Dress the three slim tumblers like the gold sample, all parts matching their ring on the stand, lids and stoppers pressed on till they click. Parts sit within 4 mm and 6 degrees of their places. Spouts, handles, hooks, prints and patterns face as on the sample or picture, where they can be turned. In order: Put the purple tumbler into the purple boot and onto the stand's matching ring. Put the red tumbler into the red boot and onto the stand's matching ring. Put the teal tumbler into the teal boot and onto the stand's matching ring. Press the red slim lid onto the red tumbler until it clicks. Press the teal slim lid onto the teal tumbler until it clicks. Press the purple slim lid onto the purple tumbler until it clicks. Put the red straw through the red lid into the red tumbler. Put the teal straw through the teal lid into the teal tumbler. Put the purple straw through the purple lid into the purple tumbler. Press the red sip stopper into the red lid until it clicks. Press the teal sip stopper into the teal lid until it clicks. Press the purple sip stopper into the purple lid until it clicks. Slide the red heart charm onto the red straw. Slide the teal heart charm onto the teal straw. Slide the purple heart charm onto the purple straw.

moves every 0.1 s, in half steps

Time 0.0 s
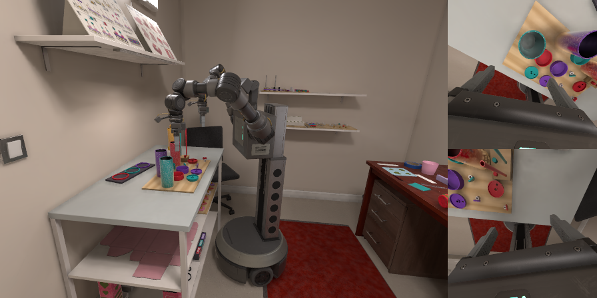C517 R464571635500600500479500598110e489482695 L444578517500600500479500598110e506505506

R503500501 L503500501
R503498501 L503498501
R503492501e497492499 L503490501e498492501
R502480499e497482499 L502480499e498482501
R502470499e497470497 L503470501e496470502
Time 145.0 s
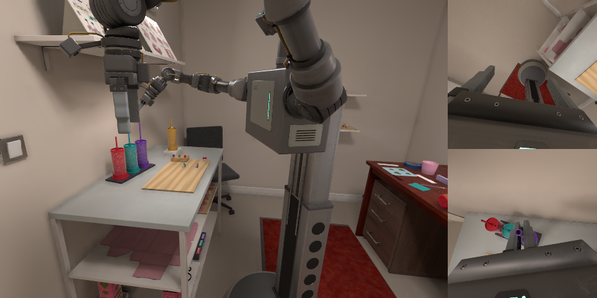C517 R369545583434574487480500598007e475502603 L453523364500600500478500598110e515449353

R502504499
R502506499
R502506499
R502506499
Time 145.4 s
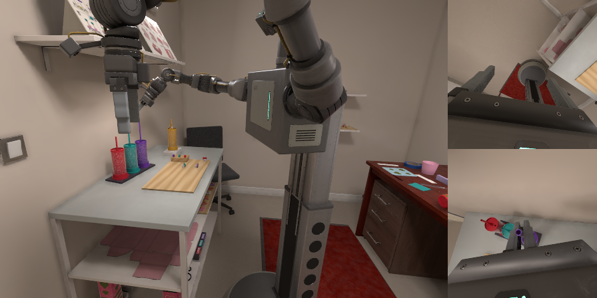C517 R369546583434574487480500598007e475503603 L453523364500600500478500598110e515449353

R502504499e497494497
R502506499
R504506498
R504508500
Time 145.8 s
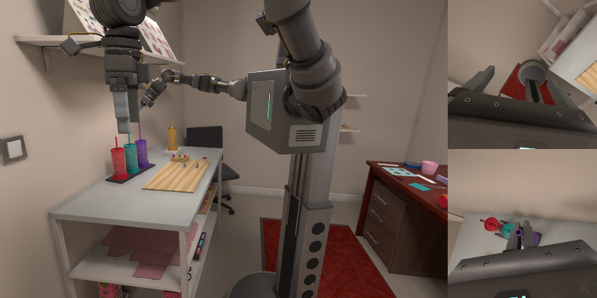C517 R369547583434574487480500598007e475502604 L453523364500600500478500598110e515449353

R503508501
hold
hold
hold
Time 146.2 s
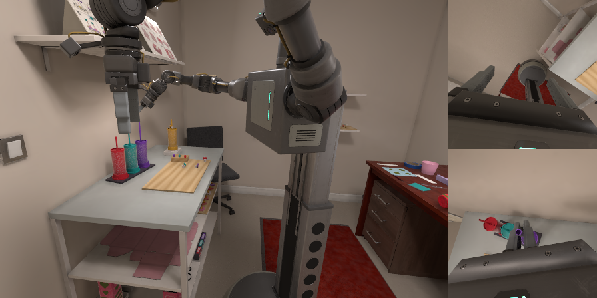C517 R369548583434574487480500598007e475503604 L453523364500600500478500598110e515449353

R502526499
R500554500
R500588500
R501608502
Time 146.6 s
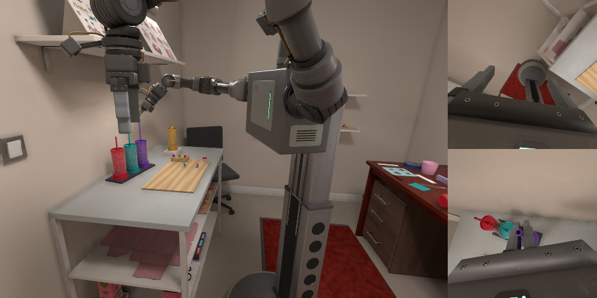C517 R369556583434574487480500598007e475506604 L453523364500600500478500598110e515449353

R501620502
R501620502
R501606502
R503586501e494530492
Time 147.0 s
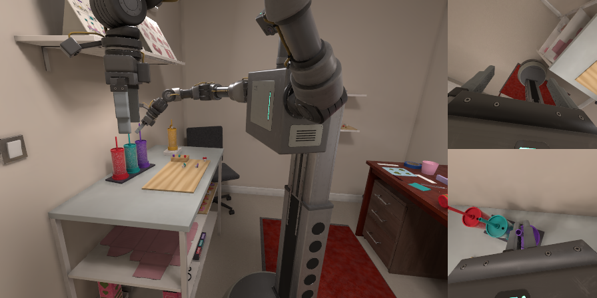C517 R368577583434574487480500598007e475515604 L453523364500600500478500598110e515449353

R502560499
R503538501
R503520501
hold
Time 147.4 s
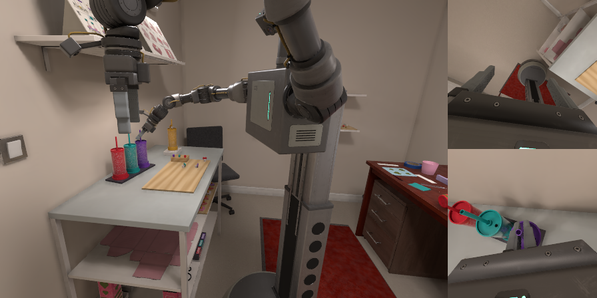C517 R368585583434574487480500598007e475518603 L453523364500600500478500598110e515449353

hold
R502504499500500500517
hold
hold
hold
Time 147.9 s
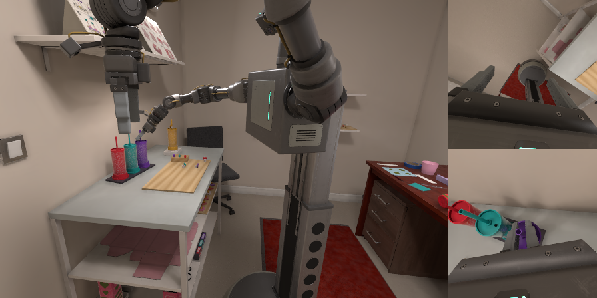C517 R369585583434574487480500598021e475518603 L453523364500600500478500598110e515449353

hold
hold
hold
hold
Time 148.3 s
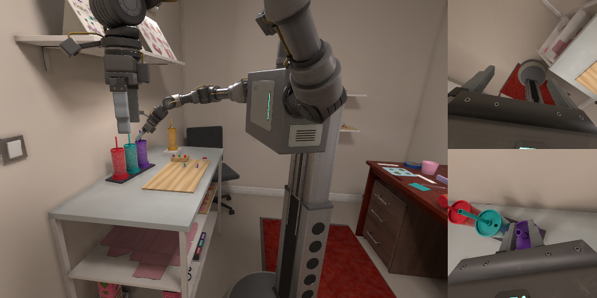C517 R368585583434574487480500598024e475518603 L453523364500600500478500598110e515449353

hold
R503476501501498497500
R504446500500494496500
R506408500501488493500
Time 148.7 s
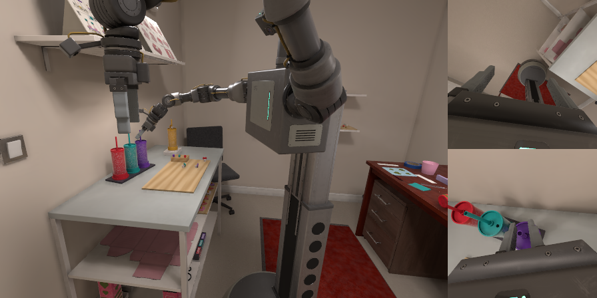C517 R368581583435575486478500598024e474516603 L453523365500600500478500598110e515449353

R515394500504484488500
R530412505506476482500
R546448511508468477504
R565490521511460474500
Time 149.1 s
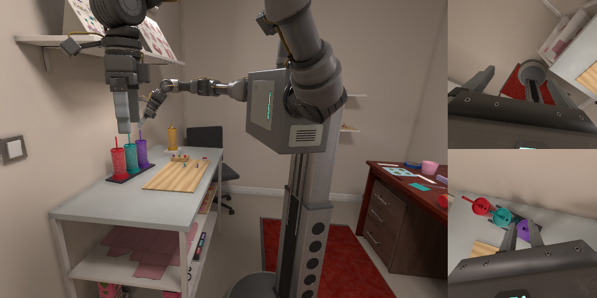C517 R374565584446582480464499593025e473507602 L453523364500600500478500598110e515449353

R580514528513456473500
R599538537515456472500e509482507
R609552540517456473500
R613566542518460475500
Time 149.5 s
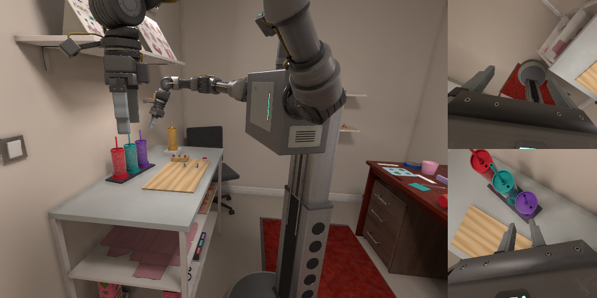C517 R391571591468592476438499578028e475503603 L453523365500600500478500598110e515449354

R608574542518462480500
R607584545518462482500
R604584544519462483500
R602582543522464485500
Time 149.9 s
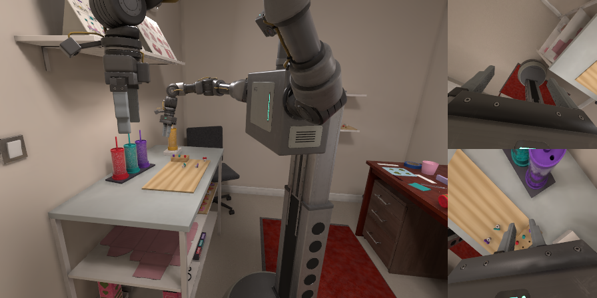C517 R411586599486597482420500560028e481507609 L453523365500600500478500598110e516449354

R602584543522464485500
R594584539521468487500
R583582535518470491500e525518518
R566570529515476494500e518510512
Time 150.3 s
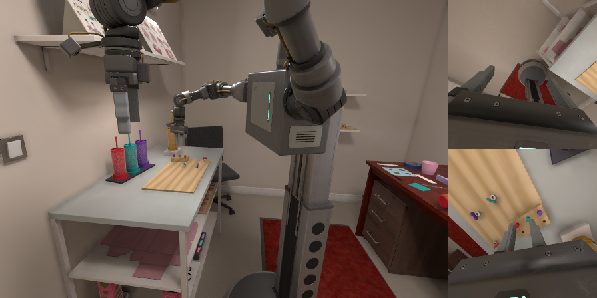C517 R429603607497600494409500540028e488512614 L453523364500600500478500598110e516449354

R550558523511482495500e509508507
R534544514507490497500e505510502
R520530507504494498500e500510500
R507514501e499508498
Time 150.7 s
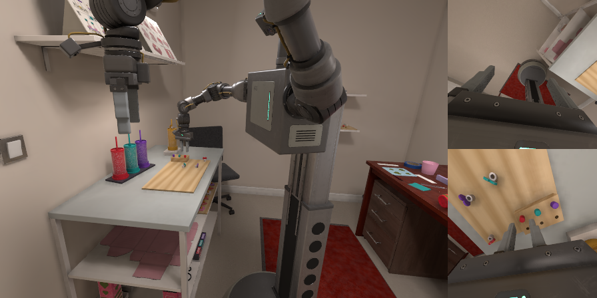C517 R436612610500600499405500532028e490513615 L453523364500600500478500598110e515449353

hold
hold
hold
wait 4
R500500500
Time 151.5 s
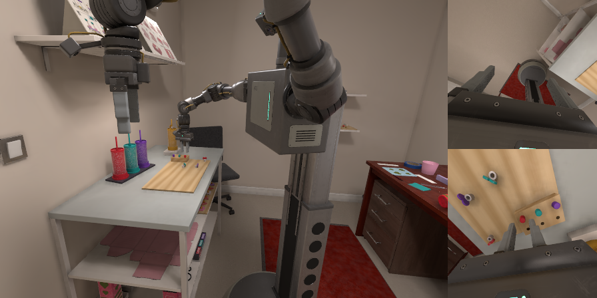C517 R437613610500600499405500532028e490514615 L453523364500600500478500598110e515449353

hold
hold
hold
R503518501
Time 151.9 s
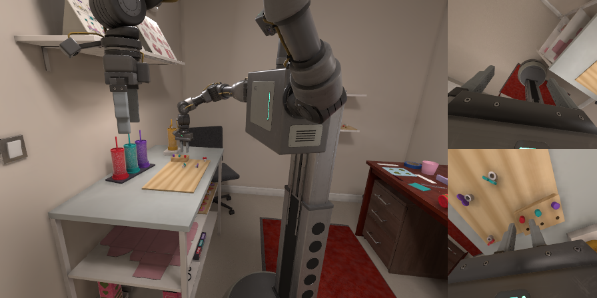C517 R436613610500600499405500532028e490514615 L453523364500600500478500598110e515449353

R503536501
R503542501
R500532500
R502518499
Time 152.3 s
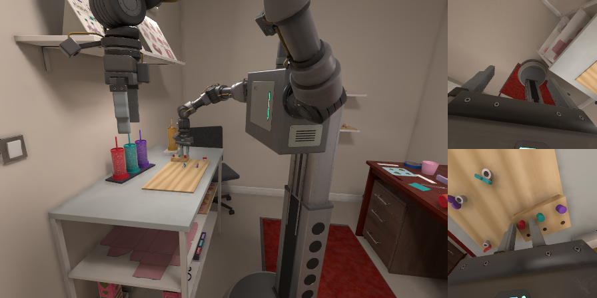C517 R436620610500600499405500532028e488516613 L453523365500600500478500598110e515449353

hold
hold
R503498501501500502472
hold
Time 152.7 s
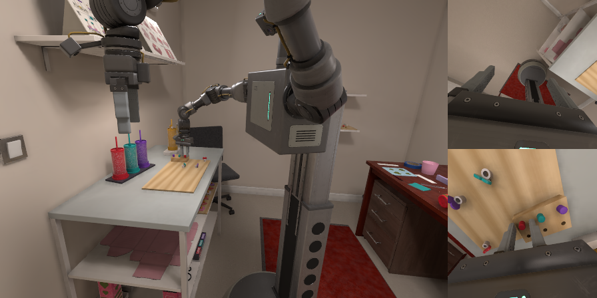C517 R436621610500600500405500532028e488517613 L453523364500600500478500598110e515449353

R500500500500500500500
hold
R502500499
hold
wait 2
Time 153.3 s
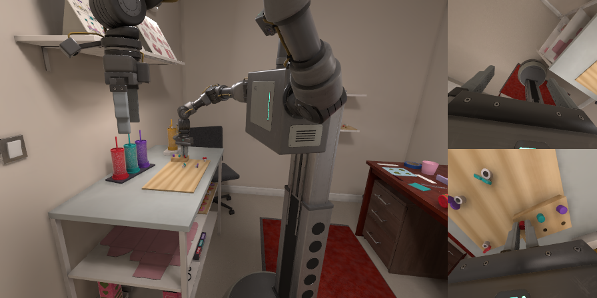C517 R436621610500600500405500532013e488517613 L453523364500600500478500598110e515449353

R503482501
R502462499
R500438500
R502426499
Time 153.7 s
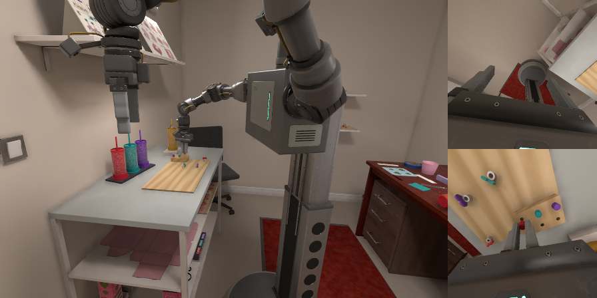C517 R436612610500600500405500532013e490515614 L453523365500600500478500598110e515449353

R503430501
R502450499
R502474499
hold
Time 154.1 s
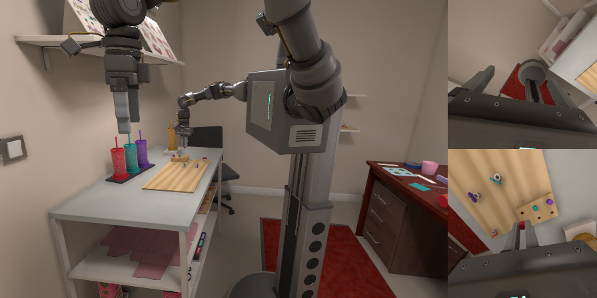C517 R436604610500600500405500532013e493512616 L453523364500600500478500598110e515449353

hold
hold
hold
B504500500
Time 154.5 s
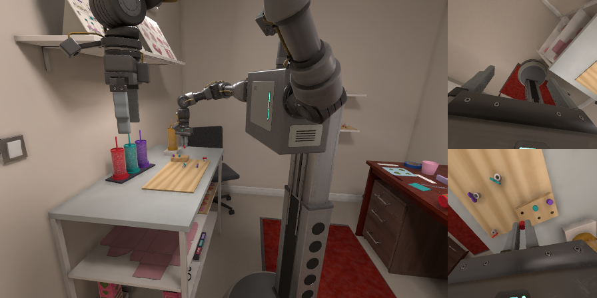C517 R436604610500600500405500532013e493512616 L453523364500600500478500598110e515449353

B516500500
B533500500
B547500500
B552500500
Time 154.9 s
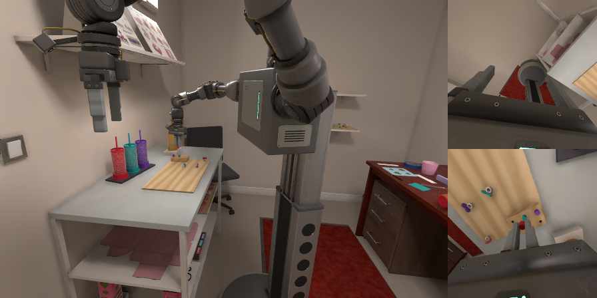C517 R423603607499600499405500531013e481512613 L440522361499600500478500598110e504449351

B550500500
B539500500
B523500500
hold
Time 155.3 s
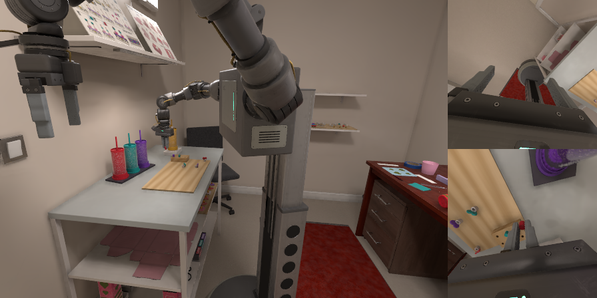C517 R406604603501600500405501531013e465511610 L422524358501600500478500598110e488449347

hold
hold
hold
hold
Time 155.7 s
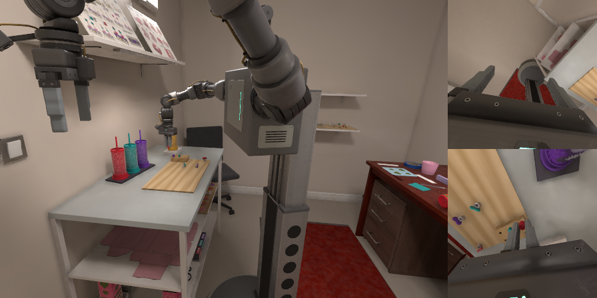C517 R410603604499600499405499532013e466511610 L427522359499600499478500598110e488449347

hold
hold
hold
hold
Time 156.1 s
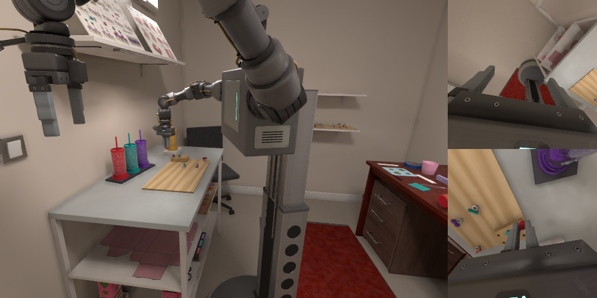C517 R409604604500600500405500531013e465512610 L426523358500600500478500598110e488449347

hold
hold
R496496484
R498486468
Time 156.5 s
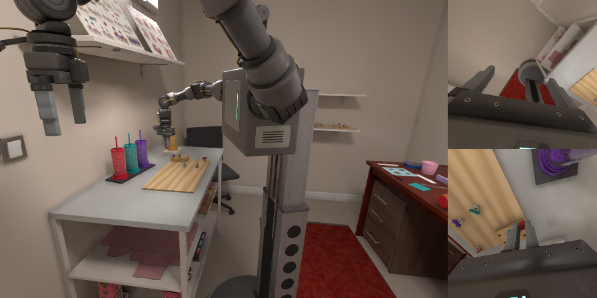C517 R408603602500600500405500531013e465511610 L425523358500600500478500598110e488449347

R496472448
R494466427
R482462404
R472466390e444480464 Le494502502
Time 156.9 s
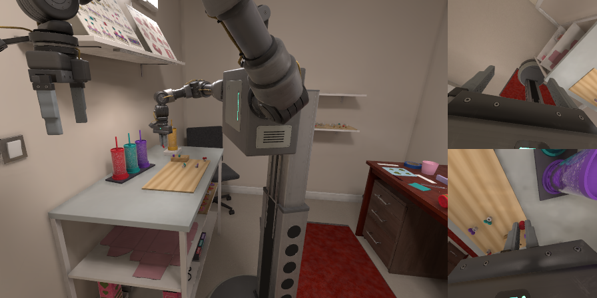C517 R406597587499600500405500531013e462510608 L426523358500600500478500598110e488449347

R456466382499502498500e425464449
R446466384e415456435
R434464393e413456425
R425464401e412458413
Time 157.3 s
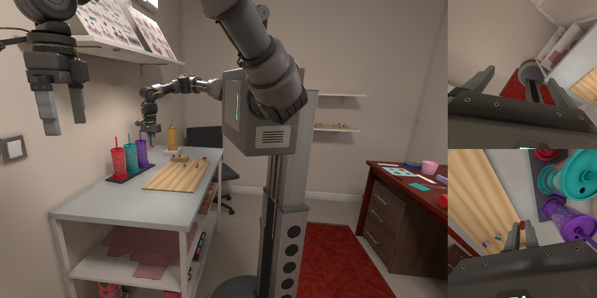C517 R394590565501600500405501532013e447503596 L426523358500600500478500598110e488449347

R412464413
R402466424501502502500
R395468433
R396468446
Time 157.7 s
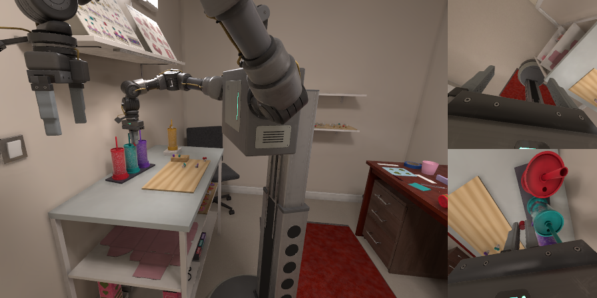C517 R375583550501600500406501533013e431498577 L426523358500600500478500598110e488449347

R408470460
R427476474
R450484484
R468490491
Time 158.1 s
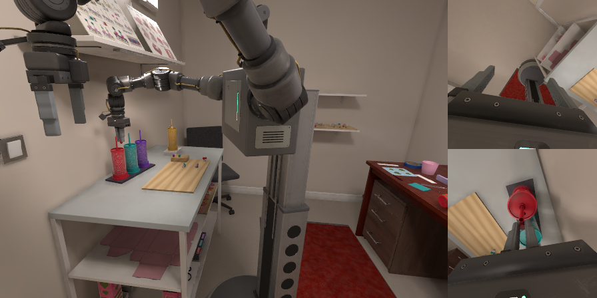C517 R361579545500600500406500533013e421497557 L426523358500600500478500598110e488449347

R484494498
hold
hold
hold
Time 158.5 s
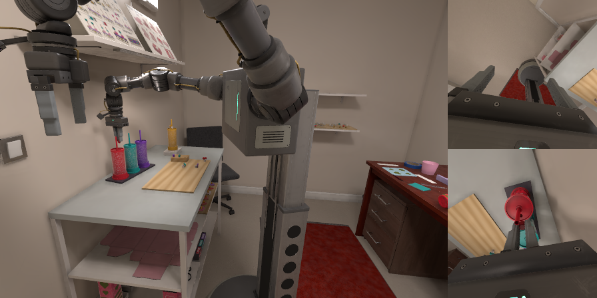C517 R360579545500600500406500533013e420497553 L426523358500600500478500598110e488449347

hold
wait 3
R503508497
R504520494
R506532493
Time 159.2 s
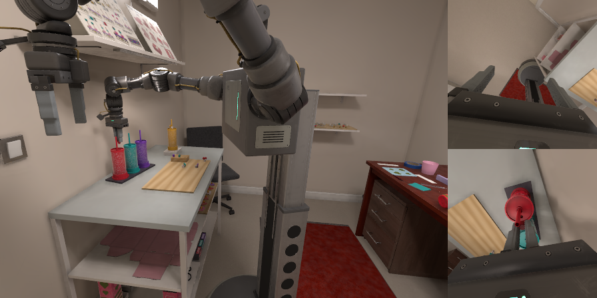C517 R360580544500600500406500533013e420498553 L426523358500600500478500598110e488449347

R505536496
R504530498
R502520499
R502512499
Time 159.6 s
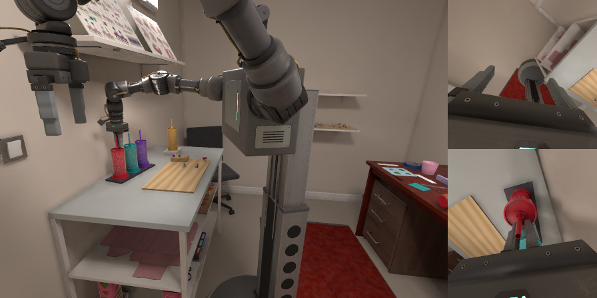C517 R360586544500600500406500533013e419502553 L426523358500600500478500598110e488449347

R504508498
R504508500
R503506501
R503506501
